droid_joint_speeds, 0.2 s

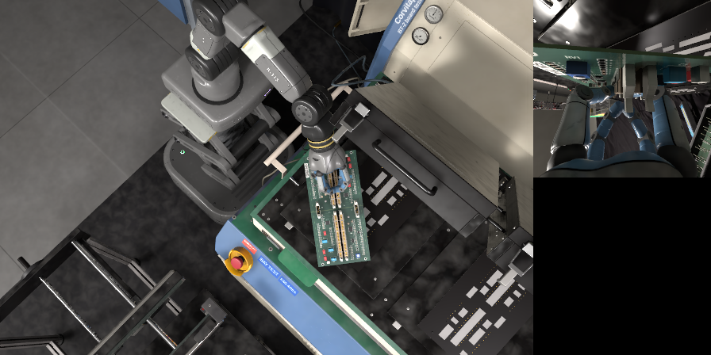R joints 2 7 104 -22 33 2, 490 -62 511, 61 -23 -76, 79 26 55, 14, tips 0 -21 122, 21 0 123, 0 6 115, -5 0 115. Torso joints 209. Camera 583 -391 1658, -19 20 -96, 73 69 0

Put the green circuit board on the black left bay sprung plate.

[-0.40, 0.08, 0.13, -0.51, -0.03, 0.79, 1.00, 0.000, 0.000, 0.000, 0.000, 0.000, 0.000, 0.000, 0.000, 0.000, 0.000, 0.000, 0.000, 0.000]
